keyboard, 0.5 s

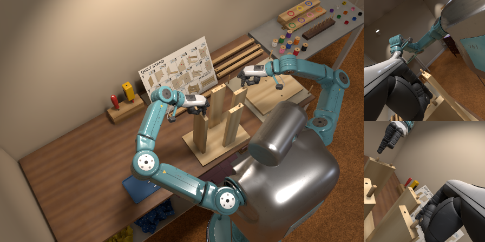R 246 1194 893, -34 94 0, -90 -33 28, 0, tips 21 43 80, 18 43 123, 6 43 75. L 67 1183 737, 34 94 0, -91 32 -27, 0, tips 21 -44 81, 17 -47 124, 6 -43 74. Base. Camera 2397, -2 86 51, 100 2 0

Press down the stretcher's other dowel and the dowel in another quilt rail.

R> r25 index -1 5 2
